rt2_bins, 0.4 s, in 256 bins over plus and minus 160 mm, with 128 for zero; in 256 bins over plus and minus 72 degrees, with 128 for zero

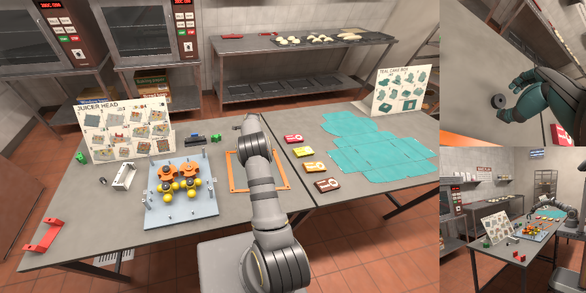R 668 -144 62, -1 0 -100, 92 -38 -1, 44, tips 12 11 104, 18 68 105, 4 67 105. Base. Head -12 47. Camera 19 142 713, 67 -14 -73, -20 -98 0

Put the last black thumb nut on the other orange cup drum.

0 131 126 120 128 128 129 117 128 128 128 128 128 128 128 128 128 128 128 128 128 128
